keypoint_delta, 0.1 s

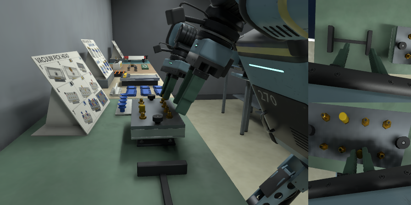R 38 175 707, -36 92 -17, -43 1 90, 14. L 52 113 390, -42 91 2, 3 -1 100, 46. Base. Camera 309, 0 28 96, 100 0 0

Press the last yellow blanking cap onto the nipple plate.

R500500500493500512505500487 L500500500 B500500500
